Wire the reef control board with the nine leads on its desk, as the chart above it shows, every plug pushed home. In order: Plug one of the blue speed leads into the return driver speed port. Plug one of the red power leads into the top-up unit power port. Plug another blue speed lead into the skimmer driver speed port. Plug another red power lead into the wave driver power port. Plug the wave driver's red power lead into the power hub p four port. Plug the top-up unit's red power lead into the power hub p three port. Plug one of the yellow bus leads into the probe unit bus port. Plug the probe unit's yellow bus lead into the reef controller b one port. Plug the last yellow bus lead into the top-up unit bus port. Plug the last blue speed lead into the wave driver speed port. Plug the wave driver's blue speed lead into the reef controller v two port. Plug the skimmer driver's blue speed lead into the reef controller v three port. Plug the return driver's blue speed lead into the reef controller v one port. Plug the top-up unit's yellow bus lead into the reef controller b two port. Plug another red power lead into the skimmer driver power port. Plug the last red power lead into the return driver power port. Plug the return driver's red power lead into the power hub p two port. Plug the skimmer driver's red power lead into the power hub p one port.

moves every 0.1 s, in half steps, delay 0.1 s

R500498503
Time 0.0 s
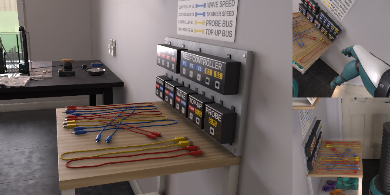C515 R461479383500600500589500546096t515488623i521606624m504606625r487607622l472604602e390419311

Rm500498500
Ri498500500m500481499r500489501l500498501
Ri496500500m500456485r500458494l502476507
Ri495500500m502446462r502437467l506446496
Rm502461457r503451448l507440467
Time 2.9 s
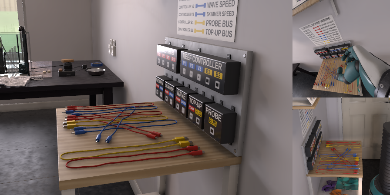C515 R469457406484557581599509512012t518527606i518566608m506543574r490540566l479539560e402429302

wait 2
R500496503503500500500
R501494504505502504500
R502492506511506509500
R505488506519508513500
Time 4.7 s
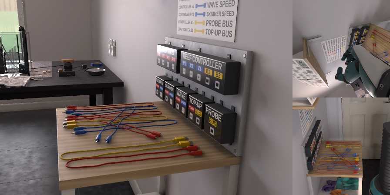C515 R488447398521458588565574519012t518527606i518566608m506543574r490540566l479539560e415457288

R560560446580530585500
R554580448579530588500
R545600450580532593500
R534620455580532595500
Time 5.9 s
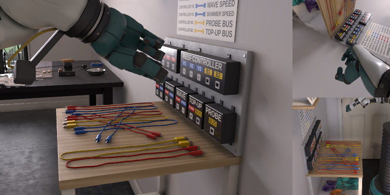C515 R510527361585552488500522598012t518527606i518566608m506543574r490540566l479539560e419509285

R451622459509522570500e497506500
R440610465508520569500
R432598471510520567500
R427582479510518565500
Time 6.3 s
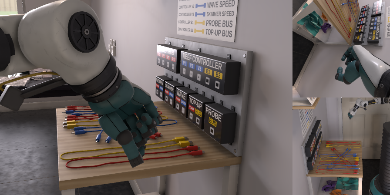C515 R499555352546587482507517598012t518527606i518566608m506543574r490540566l479539560e417511285

R424568484510516562500
R425554488511512556500
R429542490511512552500
R432532495510510547500
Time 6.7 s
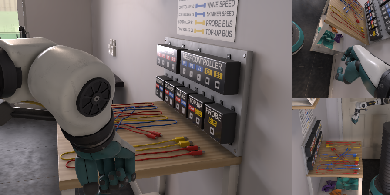C515 R483571348504599486511513599012t518527606i518566608m506543574r490540566l479539560e416512285

R437524499510510545500
R444516501509508540500
R450510502509506536500
R456504505510506530500
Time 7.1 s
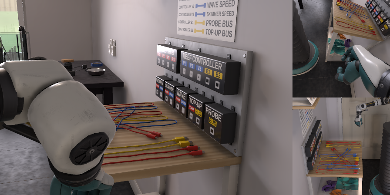C515 R469577347473596495514510598012t518527606i518566608m506543574r490540566l479539560e415514285

R465500503509504526500
R472498503508504521500
R477498502505502516500
R482498503504502512500
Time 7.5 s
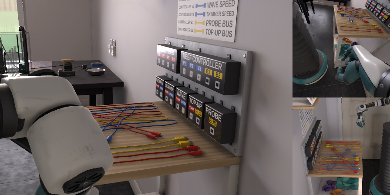C515 R461578348455589502516506599012t518527606i518566608m506543574r490540566l479539560e414515285

R490498503
hold
hold
R498496501
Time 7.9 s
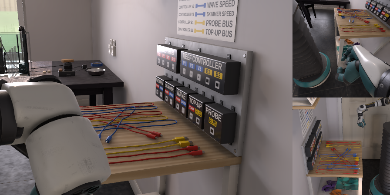C515 R459578348450587504517505598012t518527606i518566608m506543574r490540566l479539560e414515285

hold
hold
R500492503
R500480503e497492502
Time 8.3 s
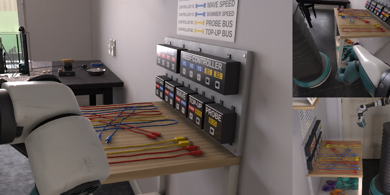C515 R459578348450587504517505598012t518527606i518566608m506543574r490540566l479539560e414515285

R500462503e495480504
R498450501e494468505
R496452501e494470505
R497462500e494478505
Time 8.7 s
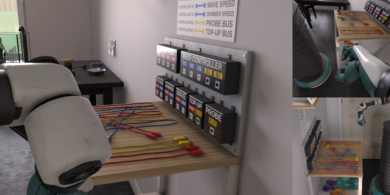C515 R459572349450587504517505598012t518527606i518566608m506543574r490540566l479539560e414510285

R498478501
hold
R500500503
hold
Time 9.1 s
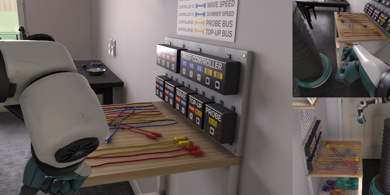C515 R459567348450587504517505598012t518527606i518566608m506543574r490540566l479539560e413507286

hold
hold
B500501500
B503504502
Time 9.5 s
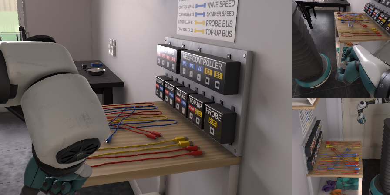C515 R459567349450587504517505598012t518527606i518566608m506543574r490540566l479539560e413507286

B506510506
R501496504498500501500 B510518510
R500496507 B514525513
B518532516
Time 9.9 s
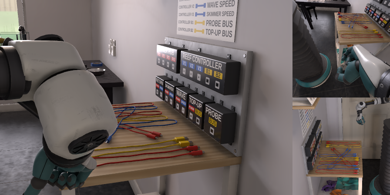C515 R460567356450587503515505599012t518527606i518566608m506543574r490540566l479539560e415507291

R500498507500500500500 B521538520
B524543523
B527547525
B529553528
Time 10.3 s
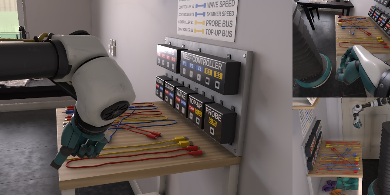C515 R462567383450587500509505599012t518527606i518566608m506543574r490540566l479539560e421507313

B531557530
B533560531
B534562532
B534563533
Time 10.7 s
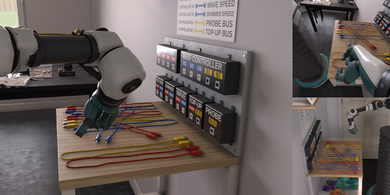C515 R463567415450586496501505600012t518527606i518566608m506543574r490540566l479539560e427507346

B535564534
B535564534
B534563533
B533561532
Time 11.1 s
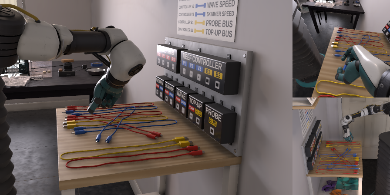C515 R460567458450586491491505599012t518527606i518566608m506543574r490540566l479539560e432507385

B532559531
B530556530
R498496497 B529552528
B526547525
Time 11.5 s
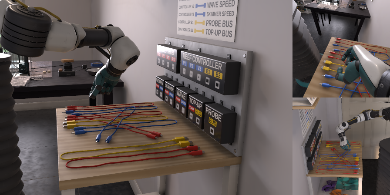C515 R453567501452586486481505598012t518527606i518566608m506543574r490540566l479539560e432508422

B523542522
B520537519
B517530516
B514524513
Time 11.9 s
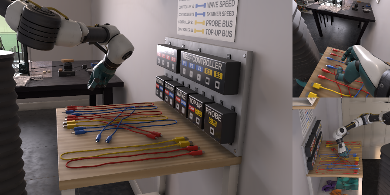C515 R446567526453586483475506597012t518527606i518566608m506543574r490540566l479539560e430507448

B510517509
B506510505
hold
hold
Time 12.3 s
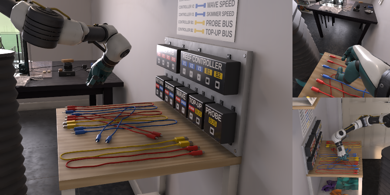C515 R443567536453586482472506596012t518527606i518566608m506543574r490540566l479539560e429507459

hold
hold
hold
hold
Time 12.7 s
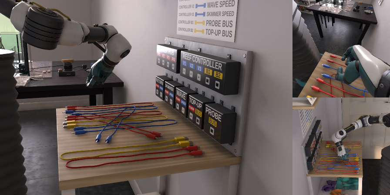C515 R443567535453586482472505596012t518527606i518566608m506543574r490540566l479539560e429507459

hold
hold
R498514487503500500500
R498534474506500501500
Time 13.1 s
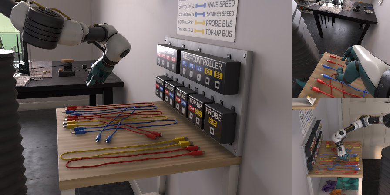C515 R443567536453586482472505596012t518527606i518566608m506543574r490540566l479539560e429507459

R498554460507498500500
R499562454507498500500
R497556465504500499500
R496542481
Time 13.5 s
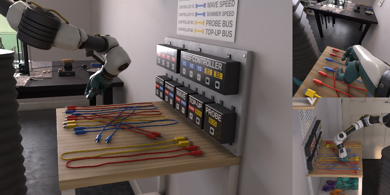C515 R443578528453587486472500596012t518527606i518566608m506543574r490540566l479539560e427507457

R496522495
hold
R498498501
hold
